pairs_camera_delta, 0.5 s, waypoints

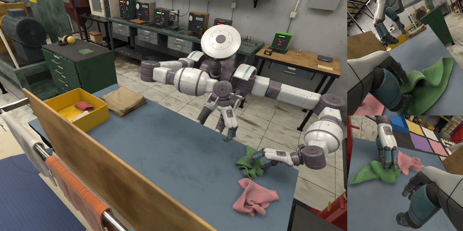R 282 96 1000, -10 68 73, 29 72 -63, 47, tips 22 24 153, 30 91 155, 6 91 155. L 459 266 980, -38 65 65, 87 49 2, 35, tips 22 -31 153, 30 -85 154, 6 -87 154. Base. Camera 825, 5 -79 -61

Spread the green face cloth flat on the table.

R: grip=-1 thumb thumb_x=+0 thumb_y=+1 thumb_z=+0 index index_x=+0 index_y=+0 index_z=+0 middle middle_x=+0 middle_y=+1 middle_z=+0 | L: position x=+0 y=+2 z=+1 rotation rx=-0.1 ry=-0.1 rz=+0.2 grip=-35 thumb thumb_x=+2 thumb_y=-25 thumb_z=-6 index index_x=+0 index_y=+19 index_z=-4 middle middle_x=+0 middle_y=+12 middle_z=-2 | base forward=+0 left=+0 turn_left=+0.0
